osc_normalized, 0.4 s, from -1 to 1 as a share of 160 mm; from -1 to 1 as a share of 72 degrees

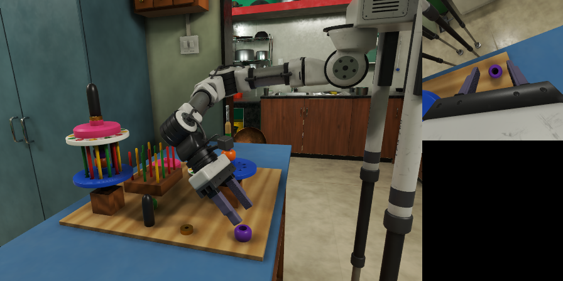R 466 346 879, -64 8 -76, 14 99 -1, 60. Base. Camera 351 862 1172, 31 -92 -25, -95 -31 -4

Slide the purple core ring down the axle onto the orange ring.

[-0.002, 0.003, -0.064, -0.001, 0.003, 0.008, -0.10, 0.000, 0.000, 0.000]
